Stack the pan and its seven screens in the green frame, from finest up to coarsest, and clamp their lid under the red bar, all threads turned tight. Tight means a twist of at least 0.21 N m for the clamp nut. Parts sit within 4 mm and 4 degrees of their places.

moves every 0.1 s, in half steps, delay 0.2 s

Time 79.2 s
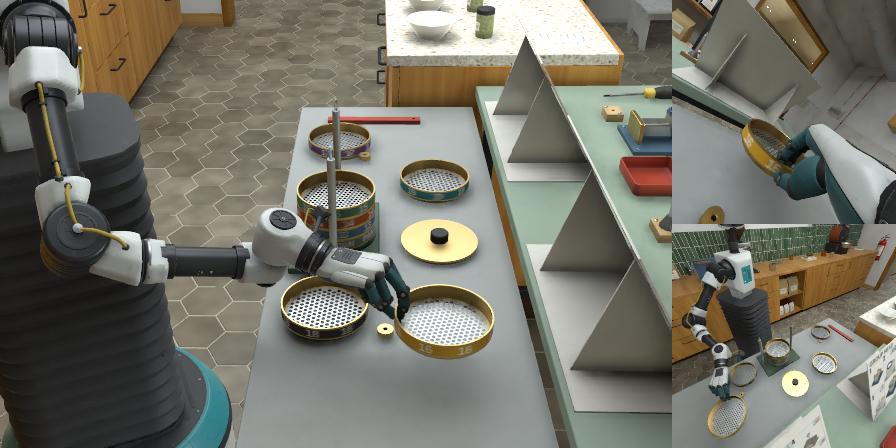C532 R516691495551583477576444466001t515538624i523553625m507554625r490543556l478542551e393655499

B492561469
B492565467
B492566466
B491566466
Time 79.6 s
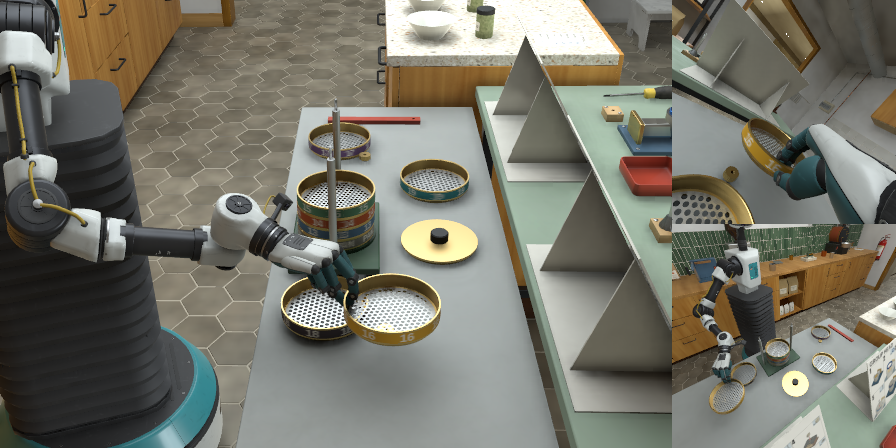C532 R495691503549583473573444460001t515538624i523553625m508554625r490543556l478542551e374655517

B492563468
B492561469
B493555472
B493547476
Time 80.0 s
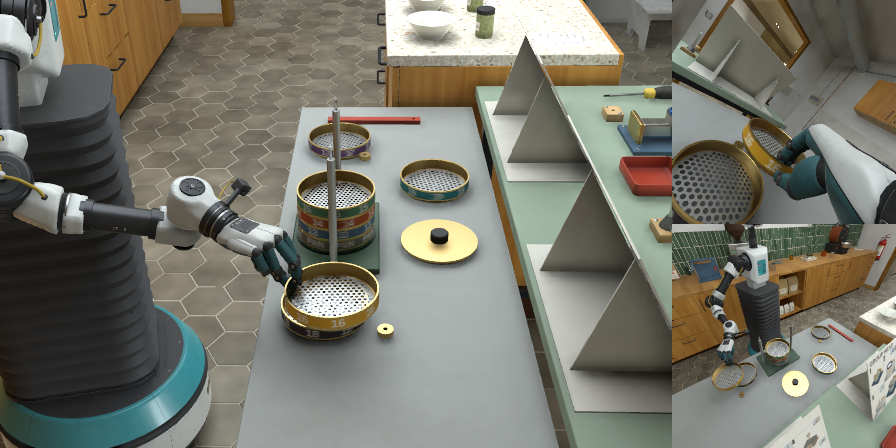C532 R473690514547583468568444454001t515538624i523553625m508554625r490543556l478542551e353655539

B495538481
Rt504518493i499492497 B496529485
B497520490
B498509495
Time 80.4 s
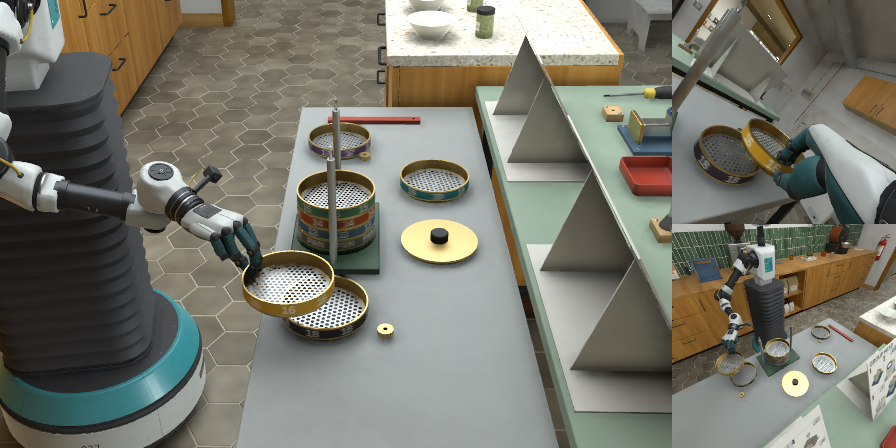C532 R456690524544583465565444449001t515538624i523553625m508554625r490543556l478542551e340655558

hold
hold
hold
R500492506498500499500
